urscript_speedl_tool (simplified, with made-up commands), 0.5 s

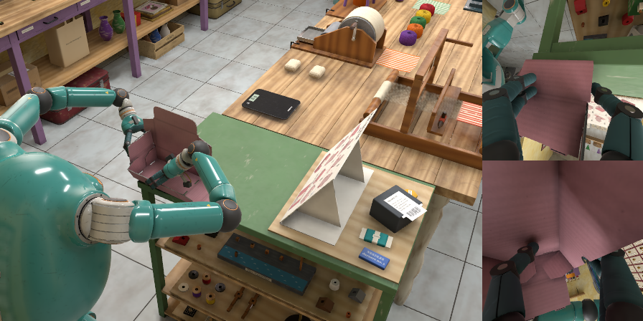R -276 1176 1314, -68 71 17, -44 -23 -87, 55, tips 0 -47 149, 12 21 147, -12 28 148. L -328 1155 1453, 47 57 -68, 77 12 63, 82, tips 0 51 145, 12 -48 147, -12 -49 147. Base. Camera 2057, 1 63 77, 100 -2 0

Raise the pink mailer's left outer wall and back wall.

right: speedl(in_tool([0.001, -0.003, 0.001, 0.00, 0.00, 0.00]), a=5)
right: rq_move(121)
right: set_thumb([0.000, 0.000, 0.000])
right: set_index([0.000, 0.000, 0.000])
right: set_middle([0.000, -0.012, -0.002])
left: speedl(in_tool([0.000, 0.000, 0.000, 0.00, 0.00, 0.00]), a=5)
left: rq_move(119)
left: set_thumb([0.000, 0.000, 0.000])
left: set_index([0.000, 0.000, 0.000])
left: set_middle([0.000, 0.000, 0.000])
set_base([0.000, 0.000, 0.000])
